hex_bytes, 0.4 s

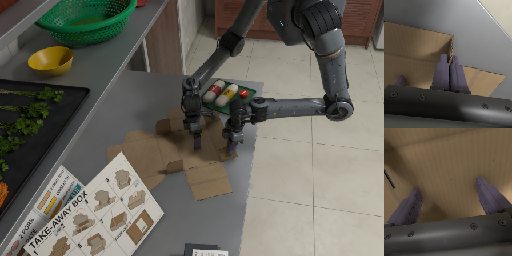R -45 1139 1189, 0 100 0, 23 0 -97, 94. L 109 1093 1066, -11 99 -4, 26 -1 -96, 6. Base. Camera 1155, -3 67 74, 100 5 0

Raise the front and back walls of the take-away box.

8008008008008008000005A47ED82880B7B67FBFFF804803802
